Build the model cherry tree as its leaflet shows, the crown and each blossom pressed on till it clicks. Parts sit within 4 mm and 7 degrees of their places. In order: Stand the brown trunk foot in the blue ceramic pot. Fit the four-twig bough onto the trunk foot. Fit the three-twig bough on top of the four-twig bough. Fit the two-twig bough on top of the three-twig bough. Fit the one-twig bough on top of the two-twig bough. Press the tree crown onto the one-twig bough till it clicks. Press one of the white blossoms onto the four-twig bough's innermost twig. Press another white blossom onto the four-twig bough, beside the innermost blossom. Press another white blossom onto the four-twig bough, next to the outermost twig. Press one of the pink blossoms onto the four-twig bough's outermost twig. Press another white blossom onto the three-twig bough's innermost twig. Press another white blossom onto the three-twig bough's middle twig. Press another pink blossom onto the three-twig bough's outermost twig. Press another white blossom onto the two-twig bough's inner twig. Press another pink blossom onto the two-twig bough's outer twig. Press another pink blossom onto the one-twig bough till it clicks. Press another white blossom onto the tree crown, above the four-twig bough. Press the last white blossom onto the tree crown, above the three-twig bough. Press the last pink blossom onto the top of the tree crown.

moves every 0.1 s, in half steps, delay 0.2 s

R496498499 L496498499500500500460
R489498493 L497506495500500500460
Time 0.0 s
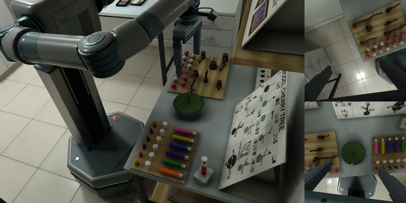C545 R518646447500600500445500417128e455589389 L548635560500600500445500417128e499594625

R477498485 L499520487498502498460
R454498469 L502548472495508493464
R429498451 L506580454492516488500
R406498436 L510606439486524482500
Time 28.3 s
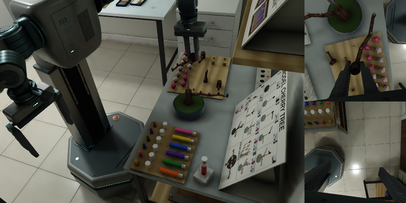C545 R407646367500600500445500417128e328599342 L527669487506600495414508550026e531581573

L473412410495574515500e508468428
L472416404496574516500e510472412
L469422399499572514500e508474391
L470430395499568514500e506480382
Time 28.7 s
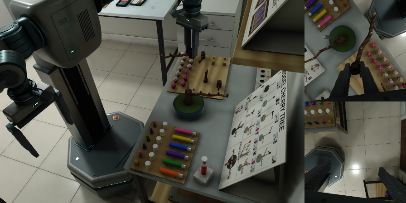C545 R407646367500600500445500417128e328599342 L523656474496600491438504579026e532576566

L471442401499558512500
L475454412500546508500
L480470436501532506500
L485484458499520504500
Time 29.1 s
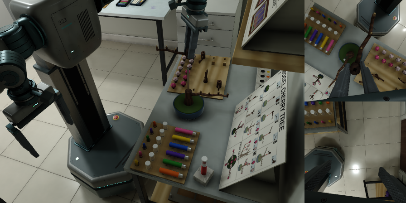C545 R407646367500600500445500417128e328599342 L519643455485599496475500597026e533572543

L493492478500510502500
hold
L498498500
hold
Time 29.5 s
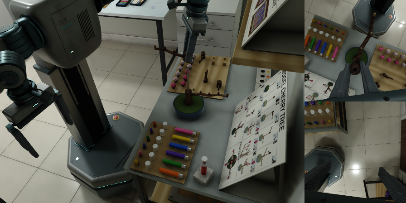C545 R407646367500600500445500417128e328599342 L517641449483598497484500599026e532572536

hold
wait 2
L501498506
hold
L501498506
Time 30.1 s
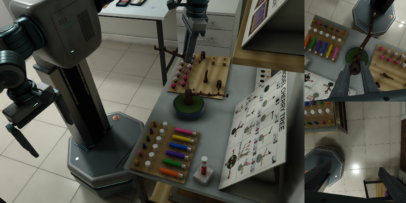C545 R407646367500600500445500417128e328599342 L517642449483598497484500599026e532572536

hold
hold
hold
L499510504498502500500
L499522504
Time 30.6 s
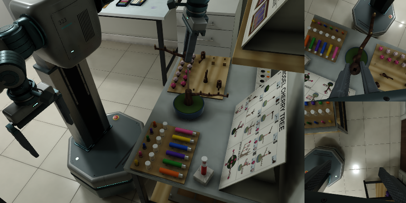C545 R407646367500600500445500417128e328599342 L517642449483598497484500599026e533572536

L501532504498504500500
L501534504498502502500e504516499
L499534504498502502500
L499532504
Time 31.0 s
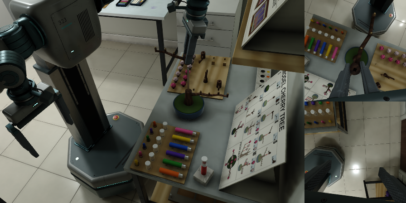C545 R407646367500600500445500417128e328599342 L517645449483598497485500599026e533574537

L499526504
L499520504
L499516504
L500514502
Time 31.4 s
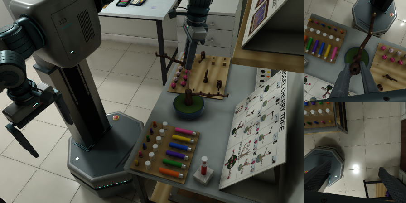C545 R407646367500600500445500417128e328599342 L517651449482598496486501599026e534576537

L500514502
L497516503
hold
hold
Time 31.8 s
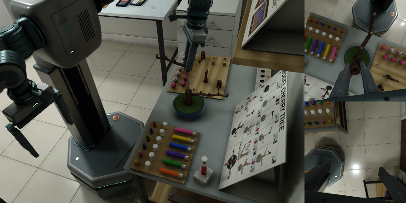C545 R407646367500600500445500417128e328599342 L517653449483598496486501599026e534578537

hold
hold
L497514503
L499530504
L499556504
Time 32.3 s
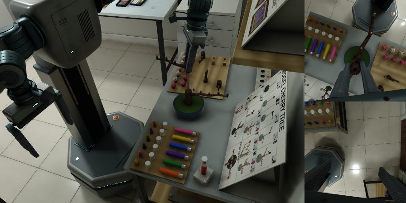C545 R407646367500600500445500417128e328599342 L517654449483598496486501599026e534579537

L497576503e508540492
L497590503e508548490
L497596503e507546487
L497590503
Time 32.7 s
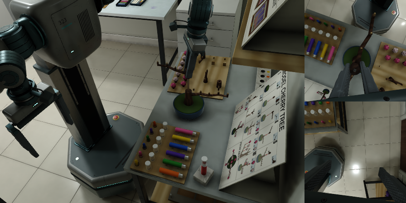C545 R407646367500600500445500417128e328599342 L517664449482598496486501599026e535583536

L497578503
L497558503
L497538503
L497520503
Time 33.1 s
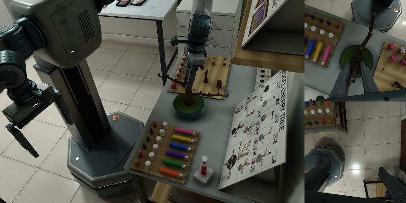C545 R407646367500600500445500417128e328599342 L517679449482598496485501599026e536590535

hold
hold
L497502503500500500514
hold
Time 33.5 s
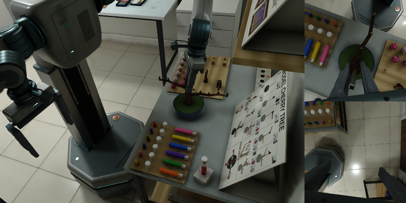C545 R407646367500600500445500417128e328599342 L517682449482598496485501599026e537593534

hold
hold
L502496502
L503484503
L507470504
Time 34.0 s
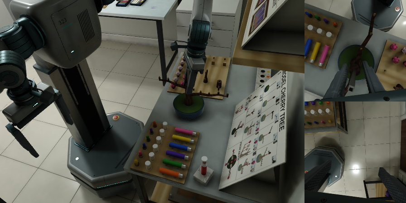C545 R407646367500600500445500417128e328599342 L517682449482598496486501599040e537593534

L512454509500494500500
L521446517500488498500
L529450533500478498500e498468536
L538458552502470498500
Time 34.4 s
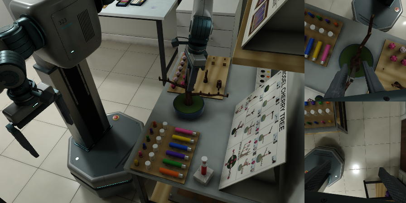C545 R407646367500600500445500417128e328599342 L519676450483598496483501599040e537590536

L548474580502460498500
L553490610504452499500
L556506636504450499500e490504637
L554518652504452501500e481512647
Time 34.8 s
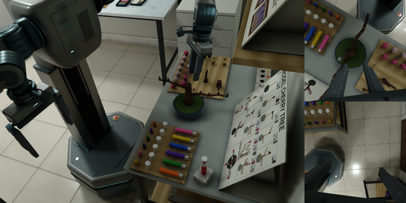C545 R407646367500600500445500417128e328599342 L526671462485599494463500593040e536587550

L550530661502456500500e472520654
L547538664502458500500e464530652
L543544665504462499500e455532648
L541546665504466499500e449538636
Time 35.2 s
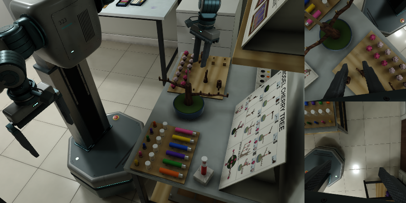C545 R407646367500600500445500417128e328599342 L534675484487599491441499581040e533588569

L539550665504470501500e442542628
L539552663504472501500e435542625
L535556662504474501500e431538614
L532554657502478498500e430536601
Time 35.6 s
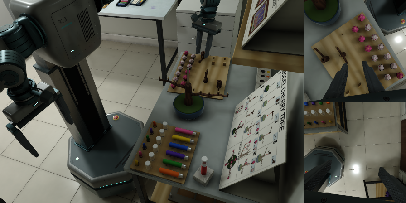C545 R407646367500600500445500417128e328599342 L541683511488599490427498568040e524595594

L528548640502482498500
L524544620502486498500
L515534587
L510524558502494500500
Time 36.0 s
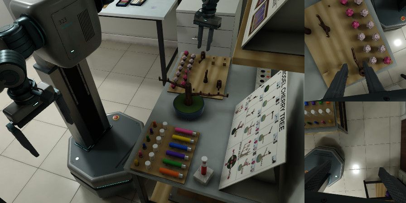C545 R407646367500600500445500417128e328599342 L547692537490599490418498558040e512601613

L506512530
L501504513
hold
hold
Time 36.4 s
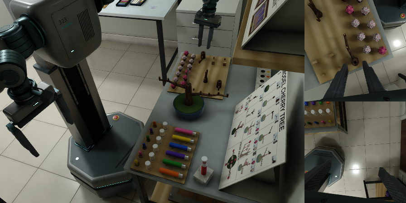C545 R407646367500600500445500417128e329599342 L548696547490599490417497555040e507604619

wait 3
L498498498
L497498497
hold
hold
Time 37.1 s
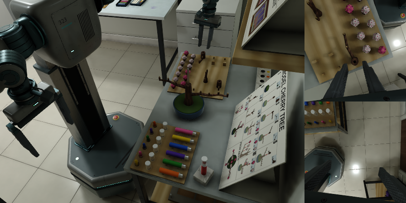C545 R407646367500600500445500417128e329599342 L548696547490599490416497555040e507604619

hold
L498512500
L497530497500502498500
L495554495
L493568494
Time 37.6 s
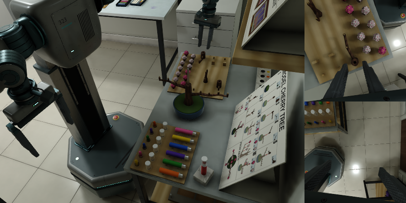C545 R407646367500600500445500417128e329599342 L548696546490599490416497555040e507604619

L493564494500500498500
L495548497
L497526497
L496510499498500498461
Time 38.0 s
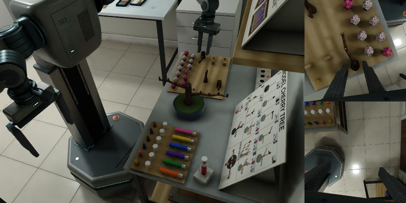C545 R407646367500600500445500417128e329599342 L547708545490599491417497556040e510606615

hold
hold
L498498502500500500500
L498496502
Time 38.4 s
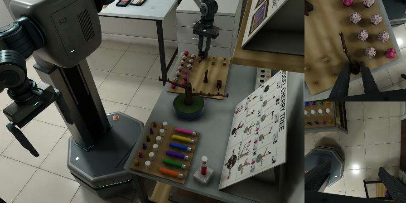C545 R407646367500600500445500417128e328599342 L547710545491599490417498556024e510606615

L498486502
L498472500
L498454498
Re502500500 L496444491e497484503
L489432469
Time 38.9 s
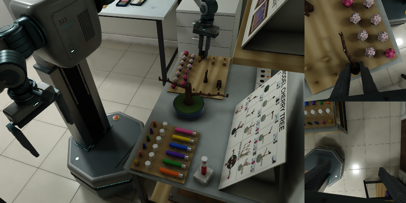C545 R407646367500600500445500417128e328599342 L547708545491599490417498556024e509606616

L480424442500502500500
L470414413498502502500
L461406393
L455402381496502501500
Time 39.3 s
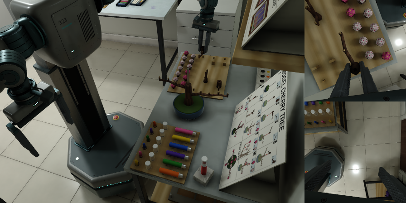C545 R407646367500600500445500417128e329599342 L545697539492599490417498556024e511602615

L452400376496504501500e548454431
L450402374
L449404372
L449408370498502502500
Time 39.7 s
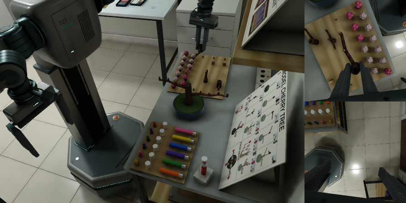C545 R407646367500600500445500417128e329599342 L539680519491599488418499557024e518596604

L450410368496502501500e547440392
L450414368
L452416366
L453418364498502502500
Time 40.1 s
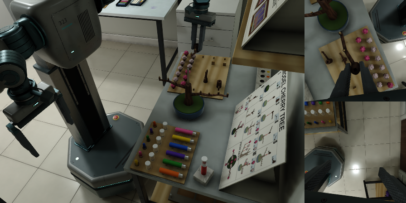C545 R407646367500600500445500417128e329599342 L532667500491599488418500558024e525589591

L455422361e526442368
L457428361e517442362
L459434364e508444364
L464444379e502458380
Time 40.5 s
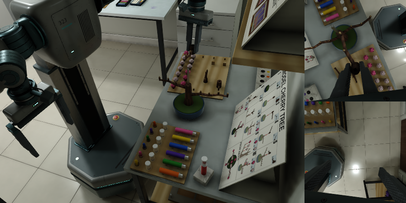C545 R407646367500600500445500417128e328599342 L524653477490599487419499559024e531578570

L469456399e499470397
L479470428e496480425
L486482452
L493490476
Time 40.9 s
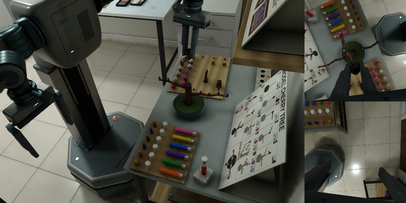C545 R407646367500600500445500417128e328599342 L518644455490599487419499559024e532570549

hold
hold
L500500502498500500500
hold
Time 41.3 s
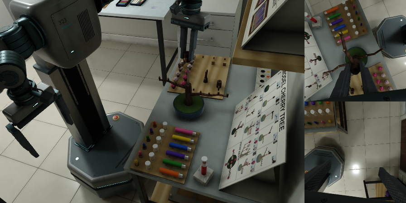C545 R407646367500600500445500417128e328599342 L517641448490599487419500559024e531568542

hold
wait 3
L501498506
hold
L501498506
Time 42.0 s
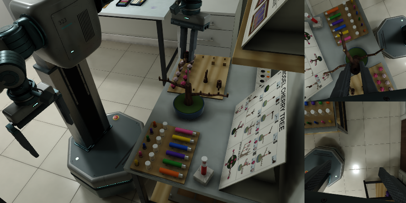C545 R407646367500600500445500417128e328599342 L517642448490599486419500559024e532568543

hold
hold
hold
L499510504
L502522502502500500500
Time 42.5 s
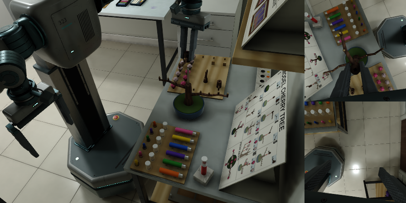C545 R407646367500600500445500417128e328599342 L517642449490599486419500559024e532568543

L502532502502500498500
L500534502
L499532504502500498500
L499530504
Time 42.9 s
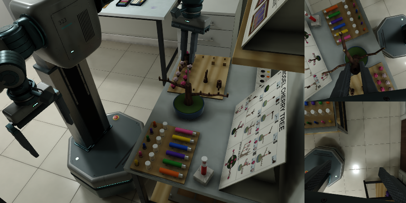C545 R407646367500600500445500417128e328599342 L517646449491599487419500559024e532571542

L499526504
L500522502
L500518502
L500514502
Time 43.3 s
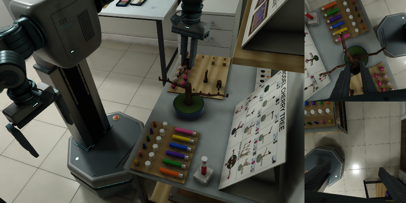C545 R407646367500600500445500417128e328599342 L517651449491599488419499559024e533572541

L499514504e501504496
L497516503
hold
hold
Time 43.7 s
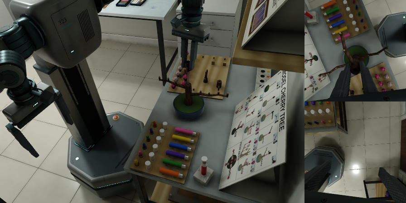C545 R407646367500600500445500417128e328599342 L517653449491599488419500559024e533574541

L497500503
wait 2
L497512503
L497528503
L497554503
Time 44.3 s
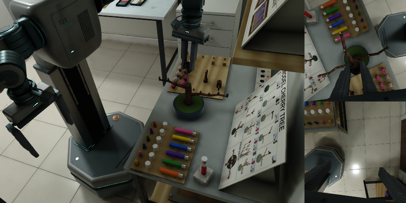C545 R407646367500600500445500417128e328599342 L517655449491599488419500559024e533574541

L497572503
L497580503e510542490
L497574503e508538490
L497556503e506528491
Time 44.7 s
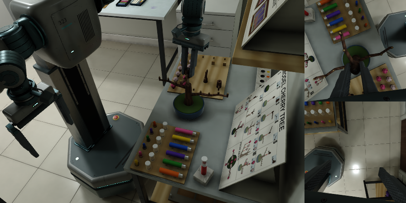C545 R407646367500600500445500417128e328599342 L518665449491599488419500559024e535580540

L497538503
L498520502
hold
hold
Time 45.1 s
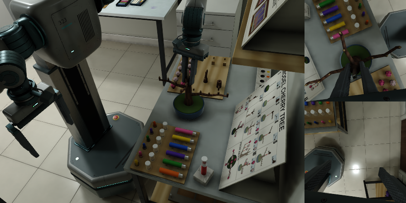C545 R407646367500600500445500417128e328599343 L518673449491599488419500559024e536583539

hold
hold
L497502503500502500515
hold
hold
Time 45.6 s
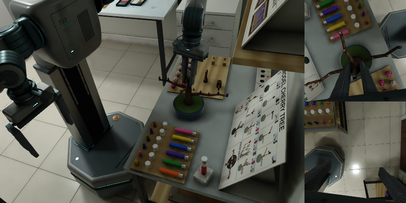C545 R407646367500600500445500417128e328599342 L517673449491599488419500559024e536584538

hold
L499490504
L501478504
L506466510
